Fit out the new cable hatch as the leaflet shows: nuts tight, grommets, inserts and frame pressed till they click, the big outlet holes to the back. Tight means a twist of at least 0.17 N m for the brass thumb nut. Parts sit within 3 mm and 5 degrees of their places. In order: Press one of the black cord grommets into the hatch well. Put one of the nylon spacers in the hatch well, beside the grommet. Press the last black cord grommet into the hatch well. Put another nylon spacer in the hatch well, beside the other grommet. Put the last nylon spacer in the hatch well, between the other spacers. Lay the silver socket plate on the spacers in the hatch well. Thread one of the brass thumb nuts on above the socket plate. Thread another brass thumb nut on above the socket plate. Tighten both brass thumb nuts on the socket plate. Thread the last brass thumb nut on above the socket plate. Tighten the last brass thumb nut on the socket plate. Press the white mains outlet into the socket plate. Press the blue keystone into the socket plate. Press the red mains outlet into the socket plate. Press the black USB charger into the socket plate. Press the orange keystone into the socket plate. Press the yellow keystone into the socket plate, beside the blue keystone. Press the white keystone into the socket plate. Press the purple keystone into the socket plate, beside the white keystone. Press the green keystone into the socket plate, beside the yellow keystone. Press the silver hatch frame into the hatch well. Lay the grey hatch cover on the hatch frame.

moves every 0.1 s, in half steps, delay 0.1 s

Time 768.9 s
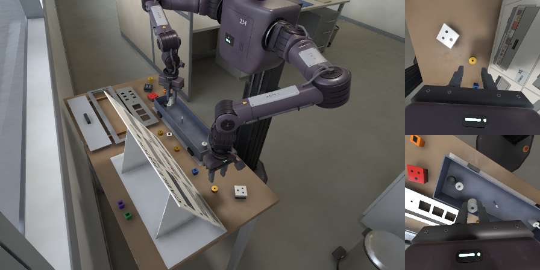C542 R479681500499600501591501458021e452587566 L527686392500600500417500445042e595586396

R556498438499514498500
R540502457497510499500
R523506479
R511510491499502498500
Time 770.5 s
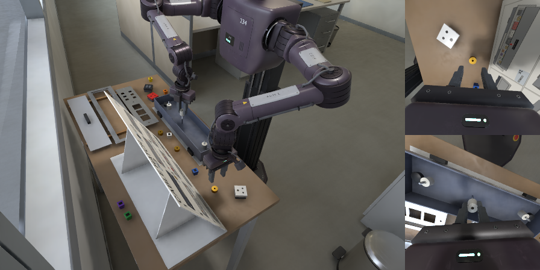C542 R490686486500600500586500449021e455589544 L527686392500600500417500445042e595586396

hold
hold
R501498502
hold
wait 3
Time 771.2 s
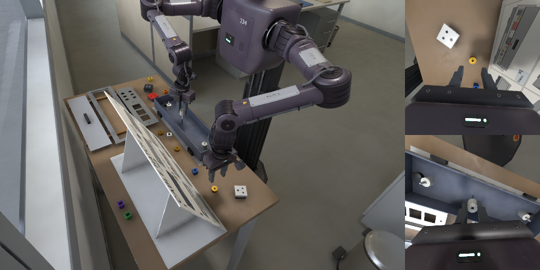C542 R490686486500600500586500449021e454589544 L527686392500600500417500445042e595586396

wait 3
R501504502499500503500
R503508501
R503512501
R501514502
R501514502
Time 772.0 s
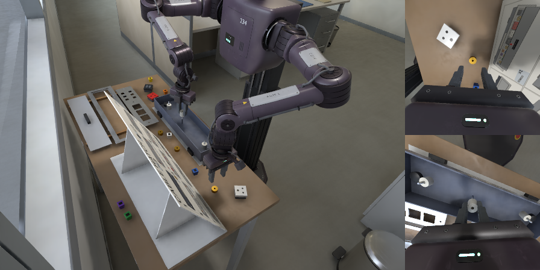C542 R490688486499600500586501449021e455590543 L527686392500600500417500445042e595586396

R501514502
hold
hold
hold
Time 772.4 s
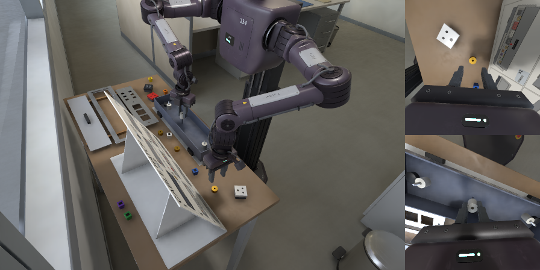C542 R490691486499600500586501449021e455592543 L527686392500600500417500445042e595586396

R500512504
R500524504
R500534504e504512491
R499540503
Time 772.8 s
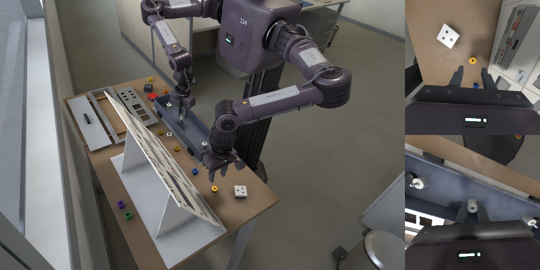C542 R490693486499600500586501449021e455593542 L527686392500600500417500445042e595586396

R499530503
R502518503
R502508503
hold
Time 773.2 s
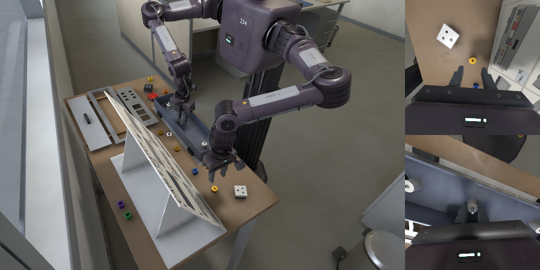C542 R490700486499600500586501449021e456596541 L527686392500600500417500445042e595586396

hold
R499502503500500500511
hold
hold
hold
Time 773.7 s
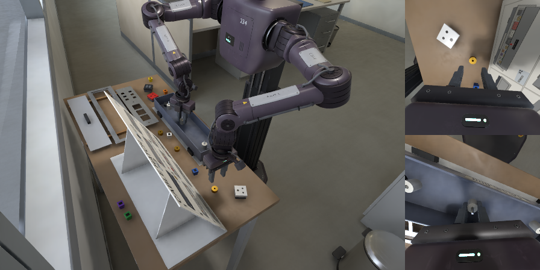C542 R490700486499600500586501449024e456596541 L527686392500600500417500445042e595586396

R501496502
R501482502
R498462504500496500500
R491442508500486500500
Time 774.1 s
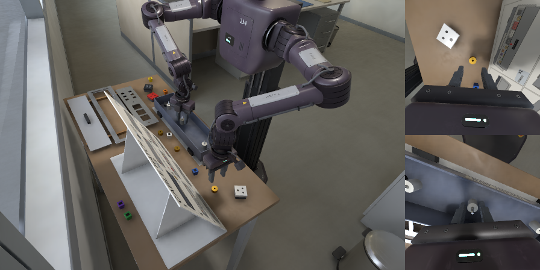C542 R490699486499600500586501449032e456596541 L527686392500600500417500445042e595586396

R481434511500472500500
R468450517500454500500
R456474520502440499500e493462530
R444490524502426499500e496466528
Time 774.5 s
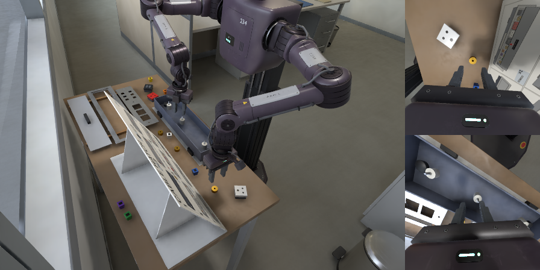C542 R486687488499600500595501469032e454587547 L527686392500600500417500445042e595586396

R439498527500416500500e496472533
R438500528500412500500e495476538
R436498529500410500500e497476534
R436498529500410500500e500474528
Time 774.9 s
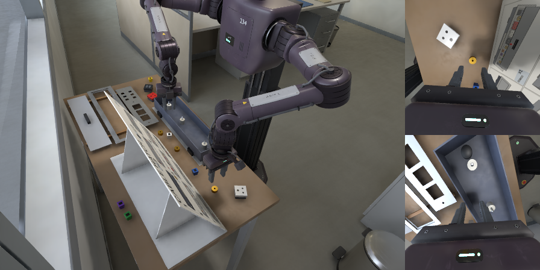C542 R473686493499600500596501529032e453580555 L527686392500600500417500445042e595586396

R438498528500412500500e502478522
R437498527500412500500e502484522
R436498529500410500500e499498526
R436498529501410502500e498510527
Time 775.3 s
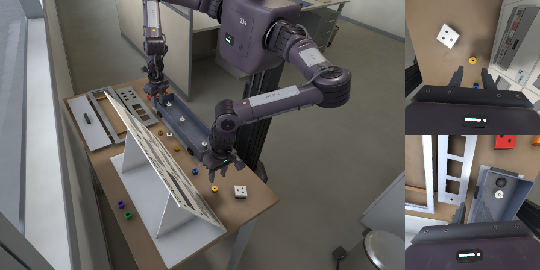C542 R458686499500600500556500583032e453575561 L527686392500600500417500445042e595586396

R436500529501410502500e498512527
R438504528500412500500e498514524
R441506526500416500500e499514517
R451514523500428500500e498518508
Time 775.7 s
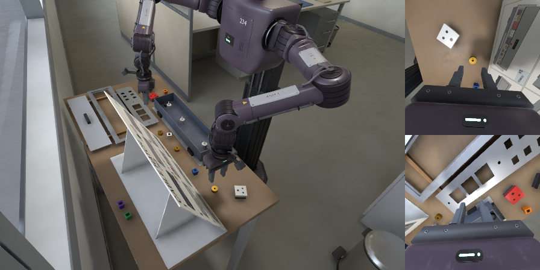C542 R444686505499600500491500600032e452577568 L527686392500600500417500445042e595586396

R460520519500442500500e497522499
R473520514500460500500e497522499
R485516509501476502500e498520497
R494508506
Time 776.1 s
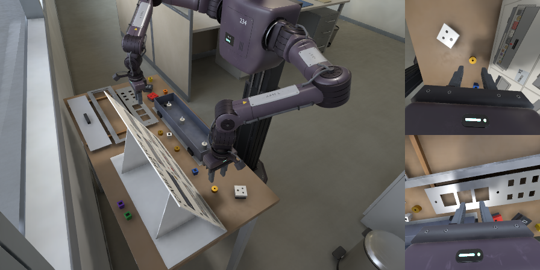C542 R435690509500600500449500586032e452581570 L527686392500600500417500445042e595586396

R499500503498498501500
hold
R501498502500500500500
hold
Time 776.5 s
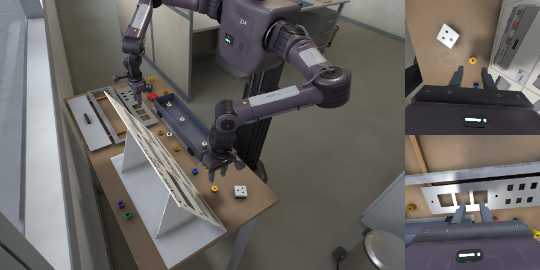C542 R434691509499600500445500583032e452583571 L527686392500600500417500445042e595586396

hold
hold
hold
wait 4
R502506499
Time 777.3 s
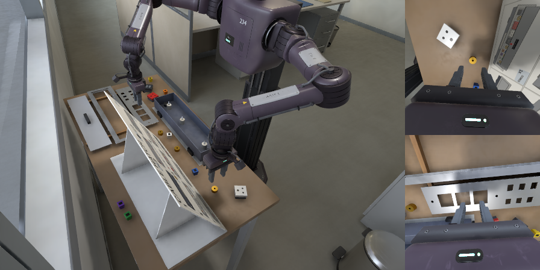C542 R434691509499600500445500583032e452583570 L527686392500600500417500445042e595586396

R502514499
R502528499
R502538499499498498500
R503544501
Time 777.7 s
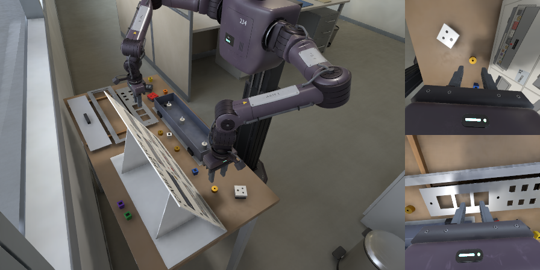C542 R434695508499600500445500584032e452584569 L527686392500600500417500445042e595586396

R501542502
R501530502
R501516502
R502508503
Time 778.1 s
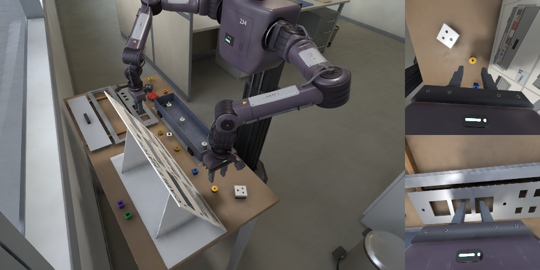C542 R434704508500600500444500583032e452590566 L527686392500600500417500445042e595586396

R502502503
hold
hold
R501498502500500500468
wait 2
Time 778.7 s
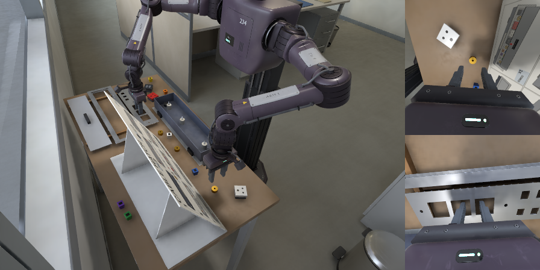C542 R434705508500600500444500583032e452590566 L527686392500600500417500445042e595586396

hold
hold
hold
hold
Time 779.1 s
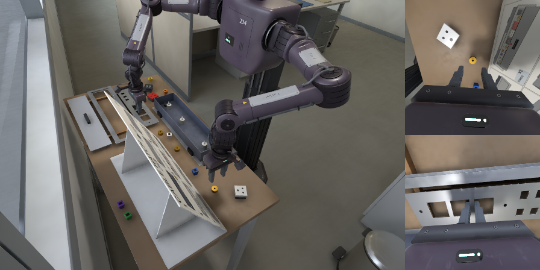C542 R434705508500600500444500583010e452590566 L527686392500600500417500445042e595586396

hold
R504490500
R513476494
R527450486
R545422478
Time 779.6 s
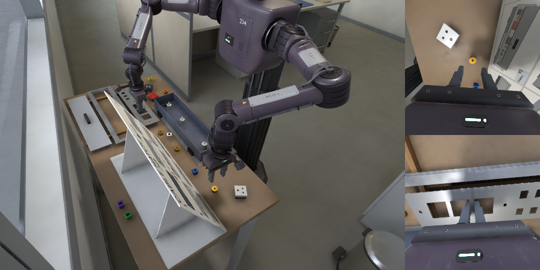C542 R437699507500600499444501583010e452588567 L527686392500600500417500445042e595586396

R562418467501500502500e502460487
R577438458e502470468
R589464451e501488455
R593486449e503502442
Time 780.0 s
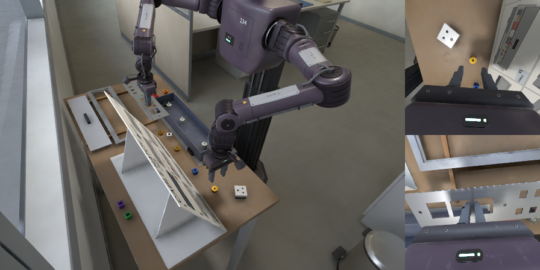C542 R450687499500600500445500583010e452581565 L527686392500600500417500445042e595586396

R596498449
R596498449
R596496449
R596498449
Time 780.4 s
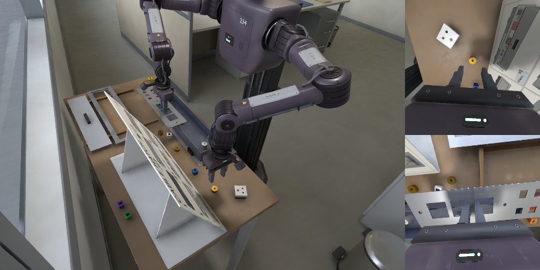C542 R474686486500600500445500583010e453583548 L527686392500600500417500445042e595586396

R594500450
R588498452e528510422
R577498458e533506427
R564498466
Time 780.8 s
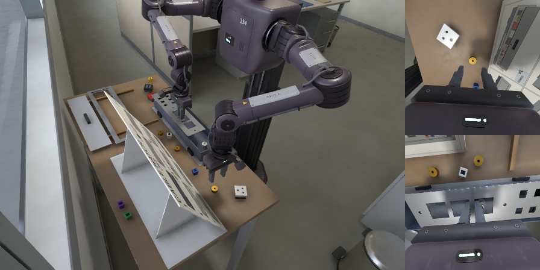C542 R493686474500600500444500583010e459586532 L527686392500600500417500445042e595586396

R546498479
R527502491
R511506496
R503512501
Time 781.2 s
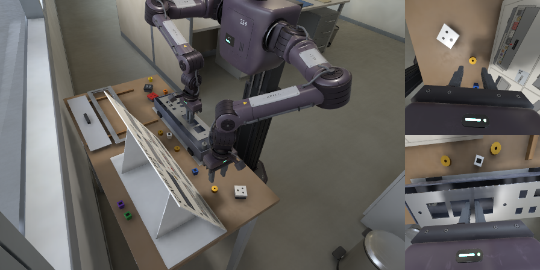C542 R500687471500600500444500583010e462587527 L527686392500600500417500445042e595586396

R501514502501500502500
R502512503
R502506503
R499500503
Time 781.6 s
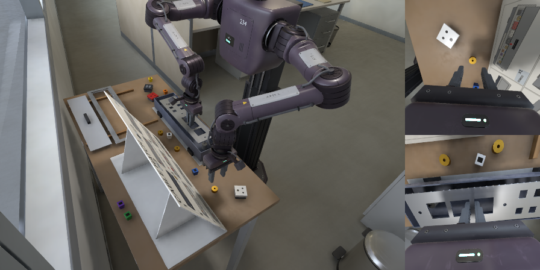C542 R501690471500600500444500583010e463589525 L527686392500600500417500445042e595586396

hold
hold
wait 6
R503502505504500502500
R506508506507502503500
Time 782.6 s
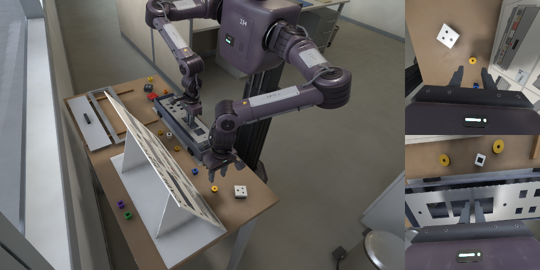C542 R500690471500600500444500583010e463589525 L527686392500600500417500445042e595586396

R505508504
R502506503
hold
R499500503
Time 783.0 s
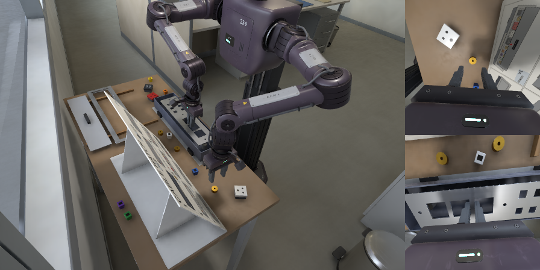C542 R501692471498600503445497584010e464591523 L527686392500600500417500445042e595586396

R499498503
hold
hold
R502504503501498502500
R502508503
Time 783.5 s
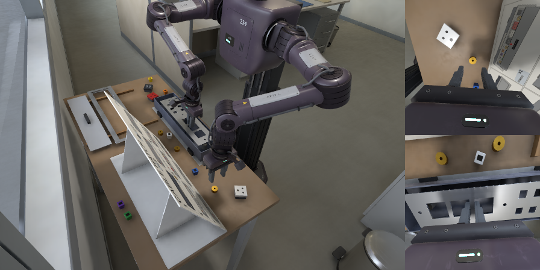C542 R501693471499600503445497584010e464591523 L527686392500600500417500445042e595586396

R499506503
hold
R498504501
hold
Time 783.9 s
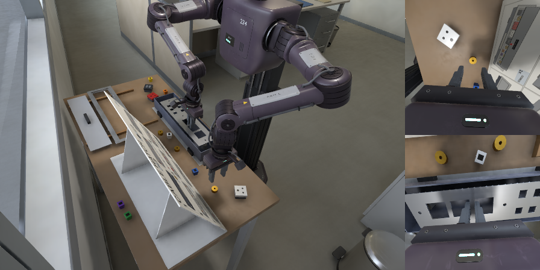C542 R501694471498600503444496583010e465591523 L527686392500600500417500445042e595586396

R501506502
hold
R500508504
hold
R500512504
R499514503
R498514504
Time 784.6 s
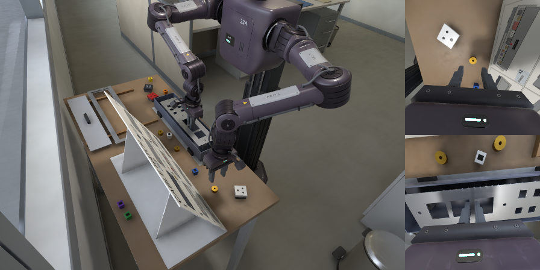C542 R501694471498600503444496583010e465591522 L527686392500600500417500445042e595586396

R493514504
hold
hold
hold
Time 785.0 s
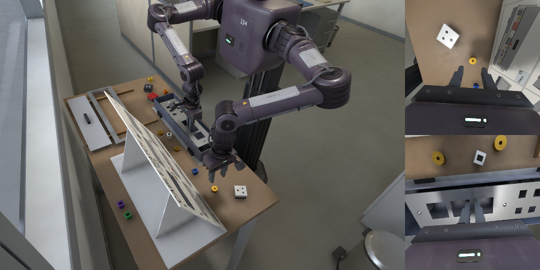C542 R500696471498600504445496583010e465592523 L527686392500600500417500445042e595586396

hold
hold
hold
hold
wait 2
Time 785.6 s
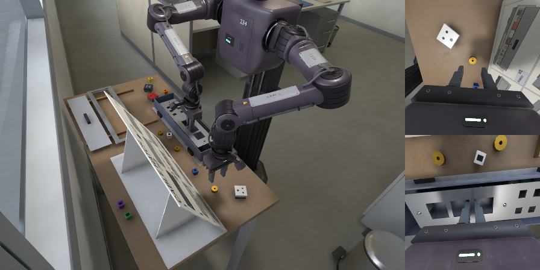C542 R500696471498600503445496583010e464592523 L527686392500600500417500445042e595586396

hold
R502498503
R504502502
R504506502
R502510503
R502510503
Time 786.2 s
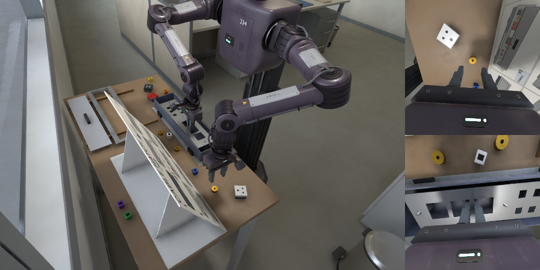C542 R501697471498600503444496583010e465593522 L527686392500600500417500445042e595586396

R502510503
hold
hold
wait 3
R499502503500500500532
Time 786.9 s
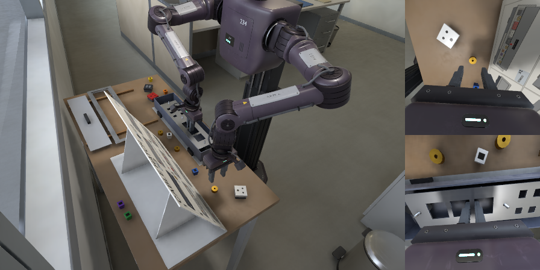C542 R501699471498600503445496583010e465594522 L527686392500600500417500445042e595586396

hold
hold
hold
hold
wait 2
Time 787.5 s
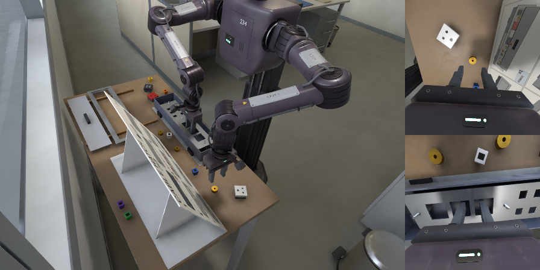C542 R500699471498600503445496583040e465594522 L527686392500600500417500445042e595586396

hold
R501490502
R499474503
R487454501500502500500
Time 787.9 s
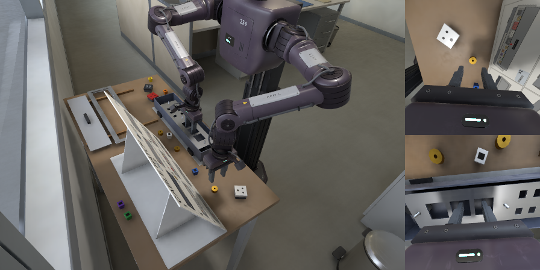C542 R501698471498600503445496583042e465593522 L527686392500600500417500445042e595586396

R468436501497508499500
R443440499497514499500
R415464495497518499500
R401490494497522499500e485488530
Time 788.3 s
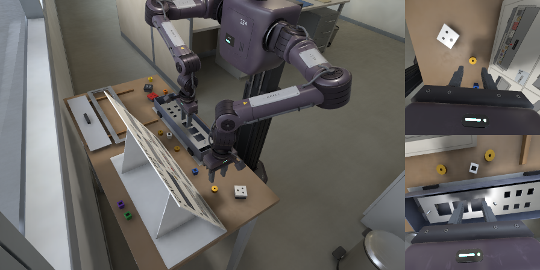C542 R493687471498600502449497586042e461587528 L527686392500600500417500445042e595586396

R398508494497524499500
R413522494497520499500
R436536499499514498500
R462538499499508498500
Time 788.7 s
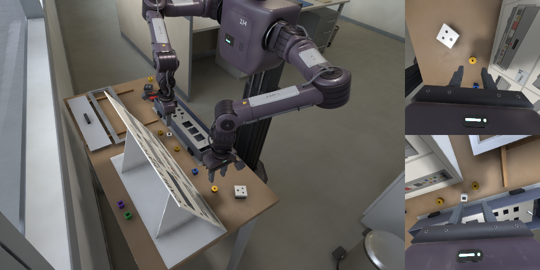C542 R472688469499600501464499593042e458587534 L527686392500600500417500445042e595586396

R487530501
R498518501
hold
hold
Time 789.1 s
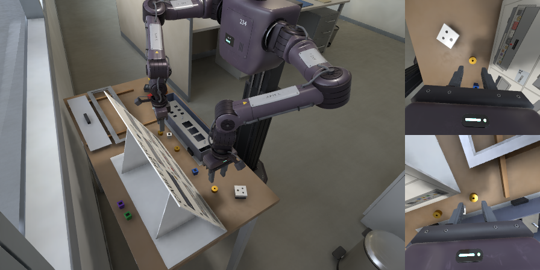C542 R467695468500600501467500595042e458591533 L527686392500600500417500445042e595586396

hold
R499490503498494501500
R499480503498486501500
R499472503500472500500
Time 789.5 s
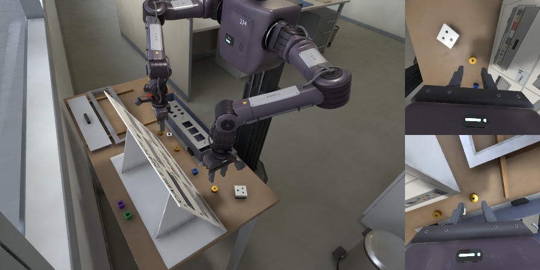C542 R467694468500600500464500593042e458590534 L527686392500600500417500445042e595586396

R499468503500458500500
R500478504500442500500
R499490505500432500500
R499496503500424500500e508476486
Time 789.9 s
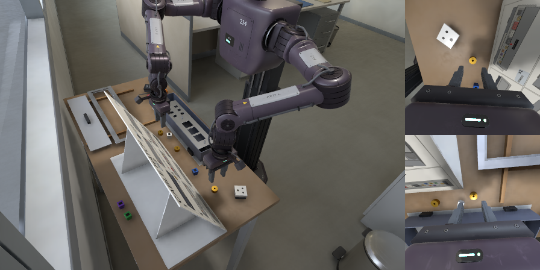C542 R467689468500600500438500579042e458585534 L527686392500600500417500445042e595586396

R497498502500420500500
R497500502500424500500
R498502504500430500500
R499508503500440500500
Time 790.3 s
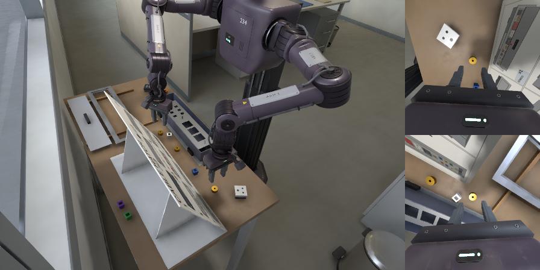C542 R466689468500600500405500531042e460580532 L527686392500600500417500445042e595585396

R500522504500454500500
R500538504500472500500
R499550503499486498500
R499552503497494499500e509528480
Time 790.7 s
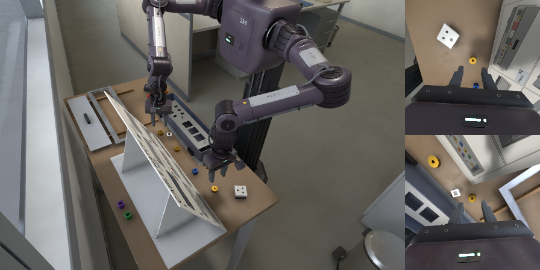C542 R466694469499600500400499496042e461580530 L527686392500600500417500445042e595585396

R501546502498498501500e507530484
R501532502e504530491
R500520504e500524496
R500508504e500516500
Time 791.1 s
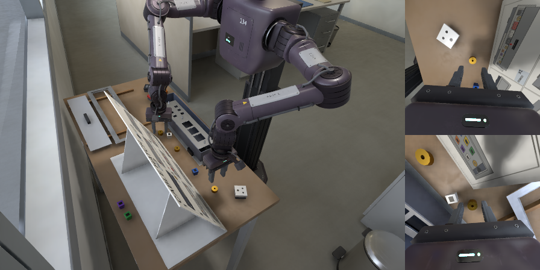C542 R466704468500600500400500493042e462587527 L527686392500600500417500445042e595586396

hold
hold
hold
R501498502500500500460
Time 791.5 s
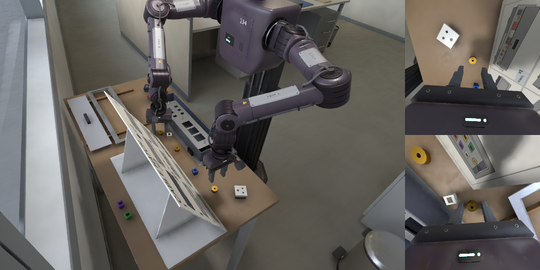C542 R465705469500600500400500493042e461588527 L527686392500600500417500445042e595586396

R501498502500500500460
R501498502500500500460
hold
R502500503500500500466
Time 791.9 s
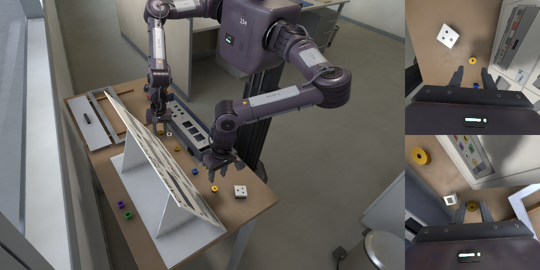C542 R466705468500600500400500493026e462588527 L527686392500600500417500445042e595586396

hold
R500498504
R500486504
R500466504
